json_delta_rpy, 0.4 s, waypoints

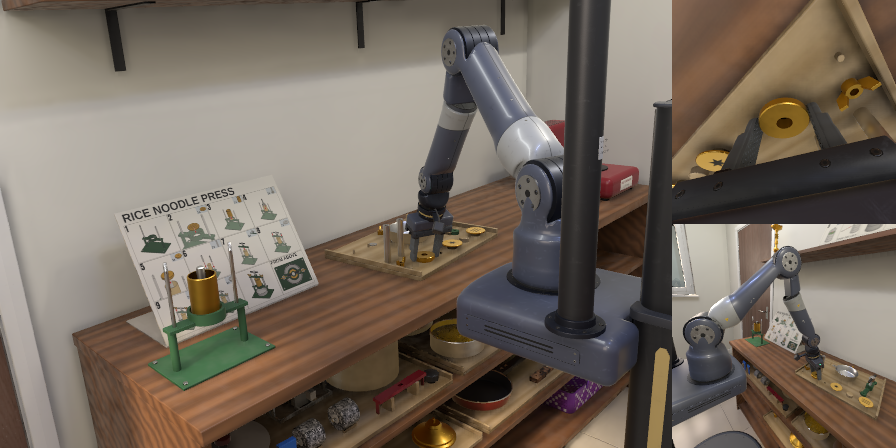R 519 -190 30, 27 -11 -96, 38 92 0, 56. Base. Camera -468 1009 597, 71 -64 -29, -68 -73 -7

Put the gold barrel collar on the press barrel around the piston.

{"arm": {"position": {"x": 0.3, "y": 3.9, "z": 24.6}, "rotation": {"roll": 0.0, "pitch": 0.1, "yaw": 0.7}, "grip": 0.41}}
